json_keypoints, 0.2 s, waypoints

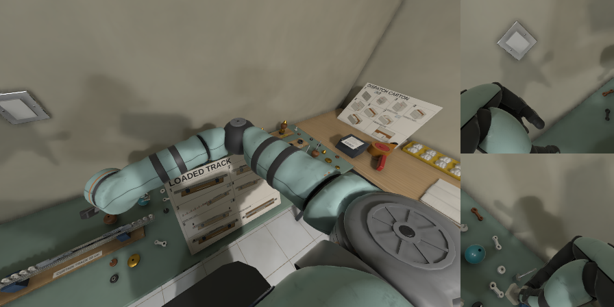R 457 51 202, 3 -5 -100, 98 -18 3, 0, tips 14 31 105, 14 42 105, 5 37 53. L 433 280 426, 0 0 -100, -99 -12 0, 14, tips 13 -21 104, 13 -58 105, 6 -37 62. Base. Head -30 41. Camera 105 -39 647, 61 -38 -70, -50 -87 4
{"right": {"points": [453.8, 57.4, 322.2, 447.1, 53.2, 202.0, 466.8, 49.6, 202.7], "thumb": [14.0, 31.4, 104.7], "index": [14.1, 41.9, 105.1], "middle": [5.3, 37.5, 53.0]}, "left": {"points": [433.0, 280.5, 545.9, 416.6, 278.4, 425.8, 450.1, 282.5, 425.9], "thumb": [12.8, -20.8, 104.1], "index": [13.0, -57.7, 105.0], "middle": [5.7, -36.6, 61.9]}, "base": [0.0, 0.0, 0.000], "head": [-0.521, 0.712]}

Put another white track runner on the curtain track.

{"right": {"points": [453.2, 55.3, 254.7, 448.1, 53.5, 134.4, 467.9, 50.7, 135.2], "thumb": [15.0, 40.6, 101.5], "index": [15.2, 35.5, 103.0], "middle": [5.3, 37.0, 53.6]}, "left": {"points": [432.9, 279.7, 546.2, 416.6, 277.5, 426.1, 449.9, 281.5, 426.2], "thumb": [12.7, -20.6, 104.1], "index": [12.9, -57.0, 104.9], "middle": [5.7, -36.7, 62.1]}, "base": [0.0, 0.1, 0.000], "head": [-0.519, 0.712]}
